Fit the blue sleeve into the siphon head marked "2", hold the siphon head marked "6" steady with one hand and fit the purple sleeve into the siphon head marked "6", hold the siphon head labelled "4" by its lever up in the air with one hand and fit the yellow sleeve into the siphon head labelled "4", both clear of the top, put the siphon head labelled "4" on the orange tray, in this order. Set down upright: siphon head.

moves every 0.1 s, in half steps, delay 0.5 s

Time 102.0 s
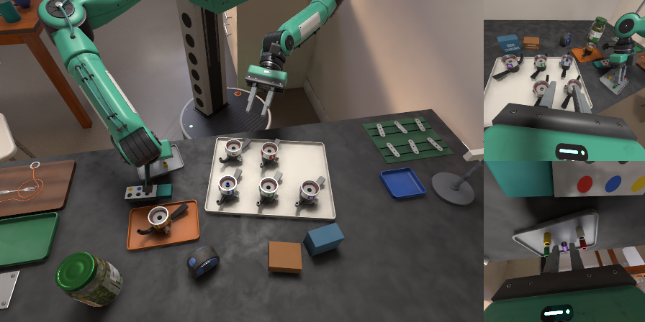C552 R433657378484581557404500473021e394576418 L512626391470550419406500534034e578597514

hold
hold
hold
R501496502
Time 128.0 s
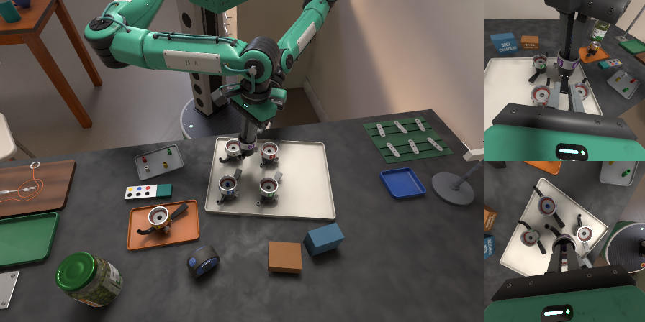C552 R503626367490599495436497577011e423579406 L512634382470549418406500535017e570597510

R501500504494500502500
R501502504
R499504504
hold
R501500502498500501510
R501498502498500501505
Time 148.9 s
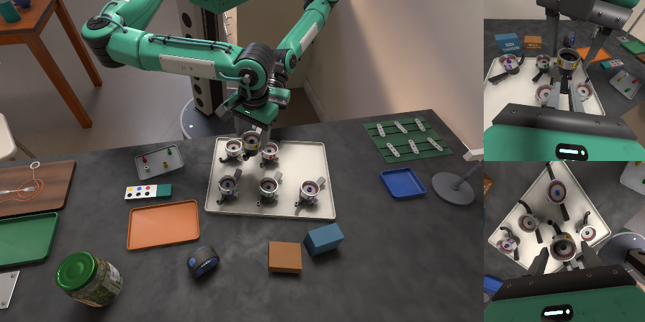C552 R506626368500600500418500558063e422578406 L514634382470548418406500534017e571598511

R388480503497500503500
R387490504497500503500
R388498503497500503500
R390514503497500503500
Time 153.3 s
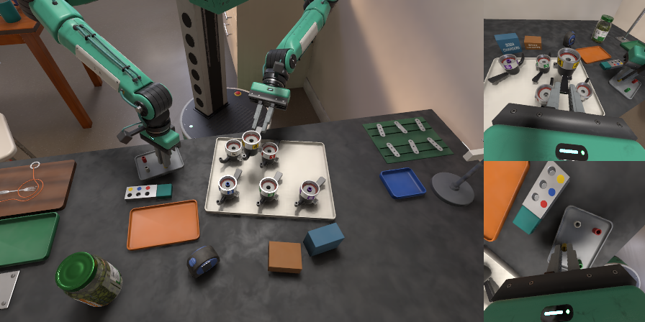C552 R441656370492599488418500558011e379562428 L514634382470548418406500534017e571598511

R589444499
R590444501e557530459
R590442501e561520459
R590440501e569518459
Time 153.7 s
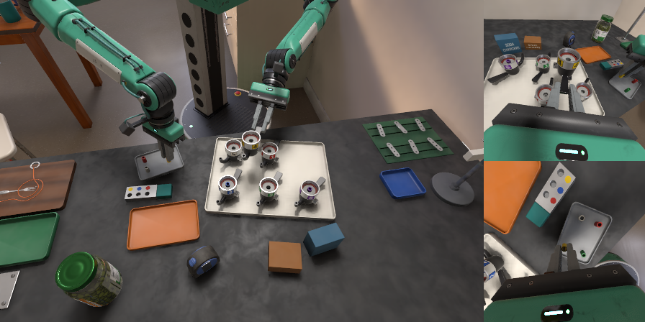C552 R452644369492599488418500558011e381563426 L514634383470548418406500534017e571598511

R588442504e570524463
R588444504e577518463
R588446504e580516466
R588444502498500501500e584510467
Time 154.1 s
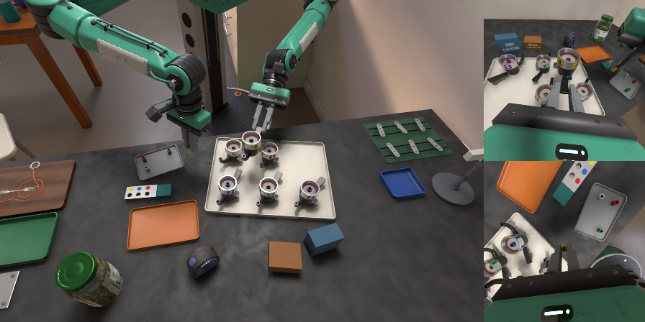C552 R471633369492599489418500558011e392569418 L514634382470548418406500534017e571598511

R582450501 Le499494496
R571458500
R557472502
R535502505
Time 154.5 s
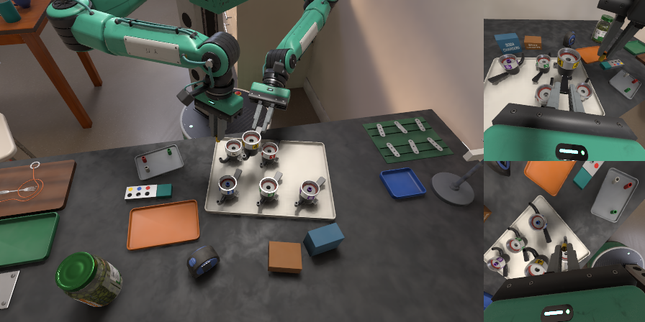C552 R491621368492599489418500558011e407573410 L514634382470548418406500534017e571598511

R518522503
R505528503
R501518502
R499508502
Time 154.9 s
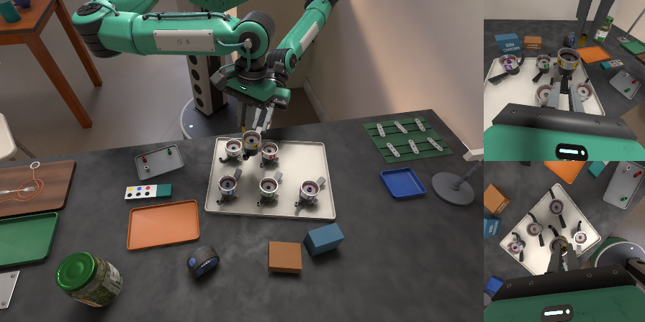C552 R504614368491599489418499558011e422573405 L514634382470548418406500534017e571597511

hold
hold
hold
hold
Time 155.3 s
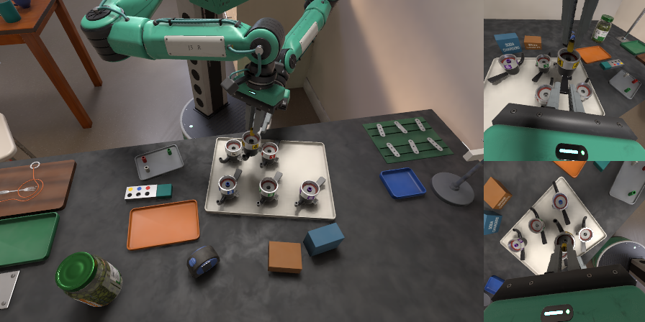C552 R506620368491599489418500558011e424574405 L514634382470548418406500534017e571597511

R499504502
R499512502501500498500
R499514502
R499512502
R499510502
R499506502
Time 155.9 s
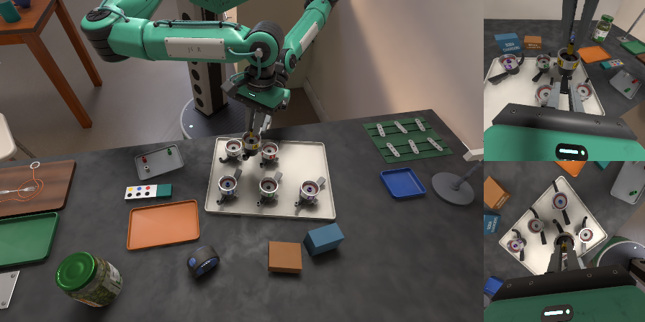C552 R506620368492599488418500558011e424575405 L514634382470548418406500534017e571597511

hold
hold
hold
hold
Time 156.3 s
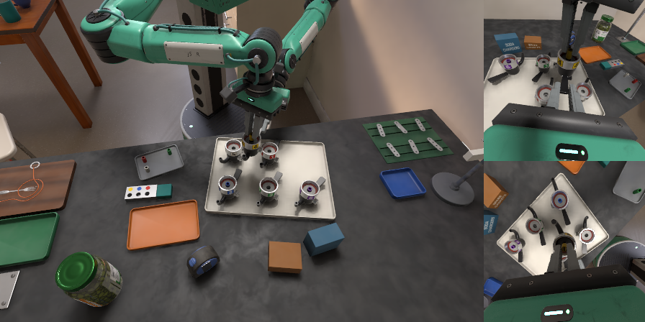C552 R506624368493599489418500558011e423576405 L514634382470548418406500534017e571597511

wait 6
R501498502
R501500502
R499502502
R499504502502500499500
R499504502504500499500
R501504502504500499500
R501504502504500499500
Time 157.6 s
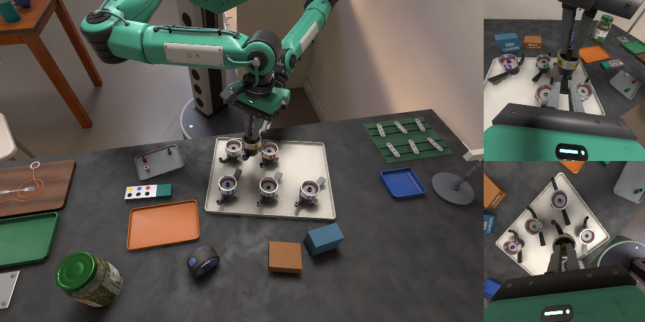C552 R506624368493599489418500558011e423576405 L514634382470548418406500534017e571597511

R501502502
hold
R499498502
hold
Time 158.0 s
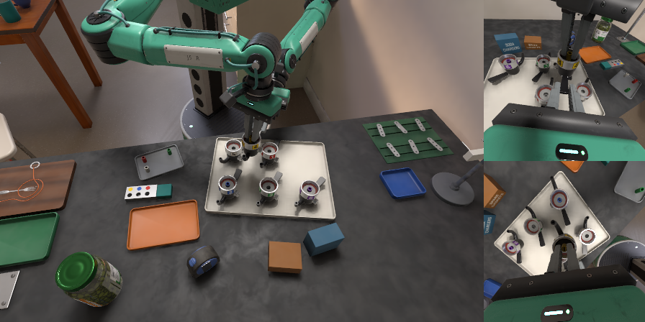C552 R506625367493599491418500558011e423576405 L514634382470548418406500534017e571597511

hold
hold
R501498504498500501500
R501500504496500501500
R501504504
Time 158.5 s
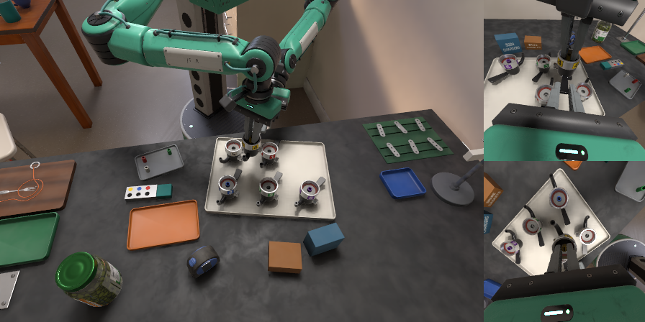C552 R506626367494600493418499558011e423577405 L514634382470548418406500534017e571597511

R499506504
hold
R499500502500500500510
R501498502500500500504
hold
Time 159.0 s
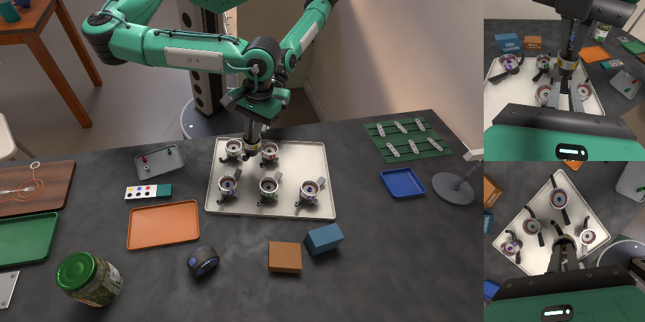C552 R506627367493599491418499558011e423577405 L514634382470548418406500534017e571597511

hold
hold
hold
hold
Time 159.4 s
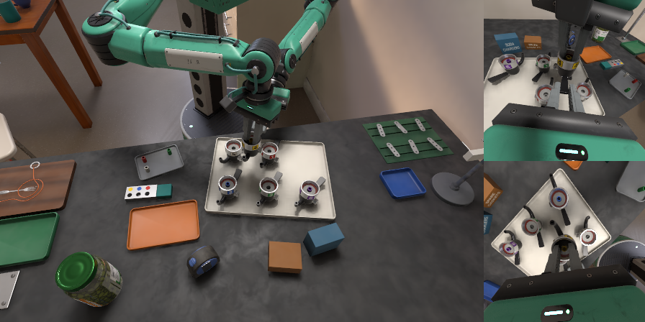C552 R506628367493599491418499558015e423577405 L514634382470548418406500534017e571597511

R499484502
R499474502502500499500
R501476502508500493500
R501488502516500489500
R499494502518500489500
R499496502514500492540
R501496502507500496540
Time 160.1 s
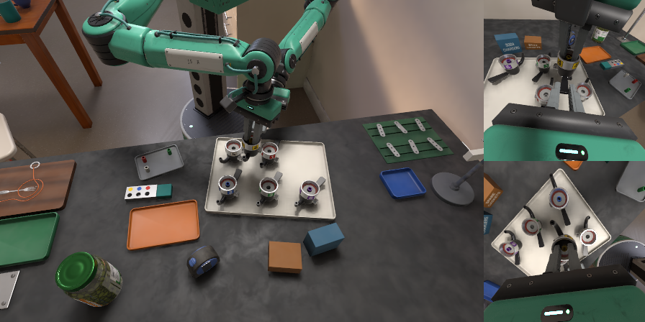C552 R506625367493599492418499558015e423576405 L514634382470548418406500534017e571597511

R501496504502500499539
R501496504500500500500
hold
hold
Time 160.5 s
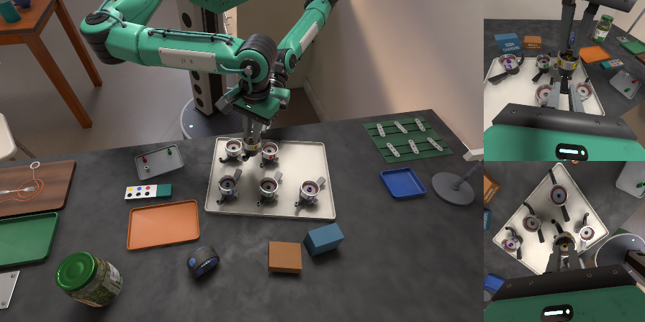C552 R506624367500600502418499558015e422577406 L514634382470548418406500534017e571597511

R499500502
R499512504
R499522504
R499526504
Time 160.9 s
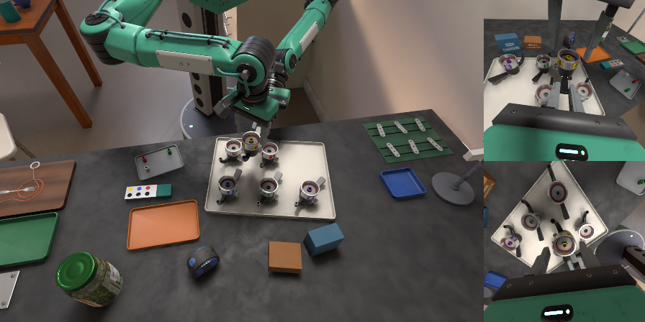C552 R506624367501600504418499558060e422577406 L514634382470548418406500534017e572597511

R501522504
R501512504
hold
hold
R499496502500500500460
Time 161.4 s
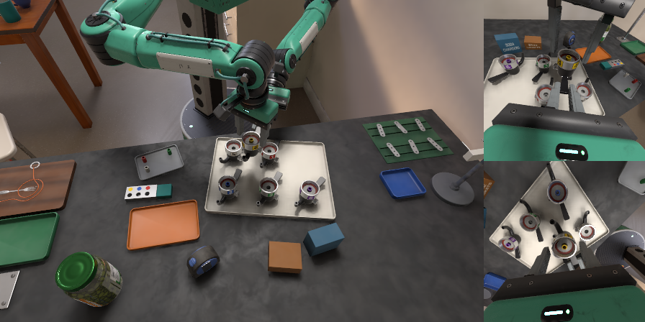C552 R506627367501600504418499558060e422578406 L514634382470548418406500534017e571597511

R499496502500500500460
R499496502500500500460
R501496502500500500490
R501496502500500500490
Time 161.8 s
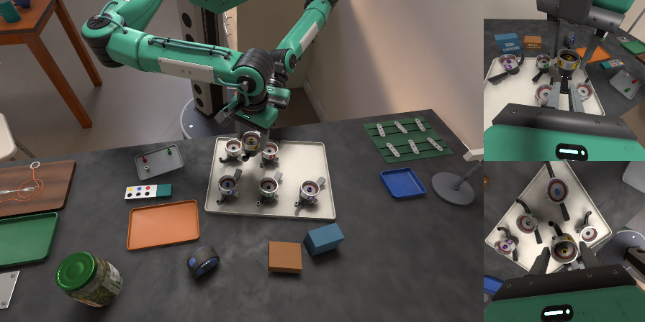C552 R506630368501600504418499558060e422579406 L514634382470548418406500534017e571597511

R501496502500500500490
hold
hold
R499496504
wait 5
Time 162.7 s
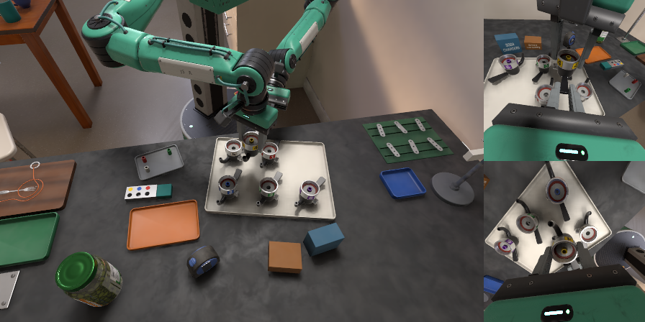C552 R506630367501600504418499558049e422579406 L514634382470548418406500534017e571597511

hold
hold
L499498504500500500517
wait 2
R501496502
L501492510
L506482521
L511474532
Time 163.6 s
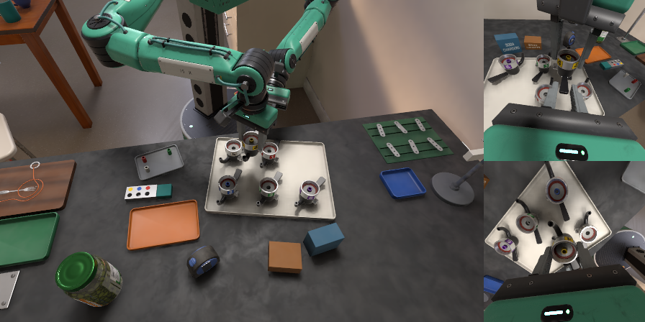C552 R506630368501600504418498558049e422579406 L514634383470548418406500534034e572597511

L514468542
R490496495500502500500 L511470538
R472498481498506501500 L508476529
R450500463498512501500 L503486516
R430502445498518501500
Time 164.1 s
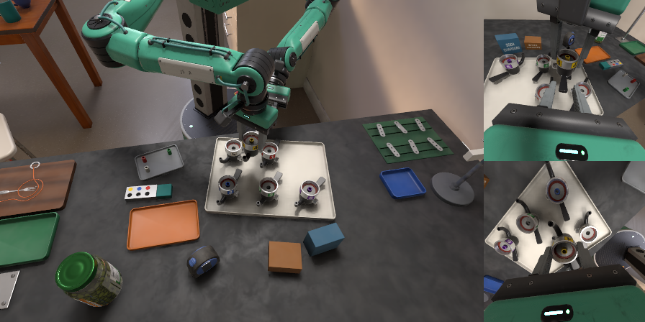C552 R506630367501600504418498558049e422579406 L515632385470548418406500534034e576598513

R417502435498520501500
R411500430498522501500
R411498430498522501500
R413496431498522501500
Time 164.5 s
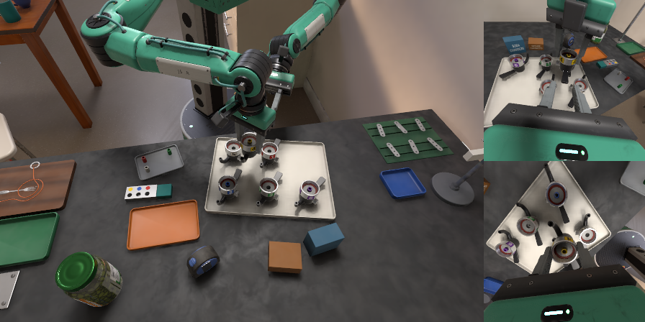C552 R502630365501600503420499560049e419578407 L517627392470548418406500534034e582598517

R413498431496522501500e487490504
R411500430497522503500e494488502
R411506430497522503500
R414516433498520501500
